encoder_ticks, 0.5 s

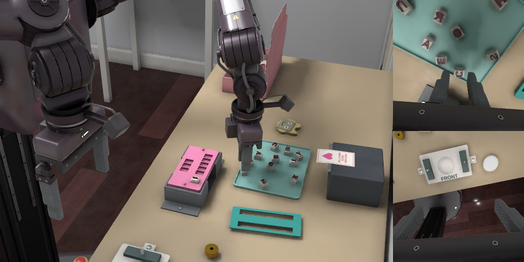R joints -11 132 35 128 -74 43 152, 363 -255 251, 0 0 -100, 0 -100 0, 110. L joints 114 32 -128 103 -62 14 9, 480 169 41, 0 0 -100, 53 -85 0, 27. Torso joints 706. Base. Camera 796 -746 795, -35 74 -57, 90 43 0
1925,3549,2447,3507,1201,2535,3775,110,3341,2418,591,3218,1345,2204,2151,27,706,0,0,2048

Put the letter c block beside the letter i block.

1922,3548,2446,3508,1204,2531,3777,110,3303,2425,616,3206,1333,2178,2140,27,708,0,0,2048
